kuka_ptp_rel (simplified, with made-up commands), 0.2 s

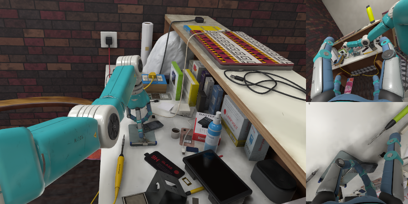R joints 57 31 16 40 -1 -98 76, 582 -538 22, -2 -22 -98, -11 -97 22, 0, tips 0 -6 119, 89 0 114, 0 2 116, -89 0 114. L joints 37 45 -15 137 -82 46 -85, 339 61 326, 8 -99 -7, -95 -10 31, 126, tips 0 73 123, 73 0 123, 0 -73 123, -73 0 123. Torso joints 362. Camera -131 -443 528, 85 -16 -51, -14 -99 7

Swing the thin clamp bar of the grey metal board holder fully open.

R: PTP_REL {A1 -0.02, A2 0.06, A3 0.02, A4 -0.05, A5 0.02, A6 0.05, A7 -0.06}
R: GRIP(15.7)
R: SET_thumb({thumb_x 0.0, thumb_y -11.1, thumb_z 5.2})
R: SET_index({index_x 6.4, index_y 0.0, index_z -5.9})
R: SET_middle({middle_x 0.0, middle_y 16.4, middle_z 9.0})
R: SET_ring({ring_x -8.9, ring_y 0.0, ring_z -7.1})
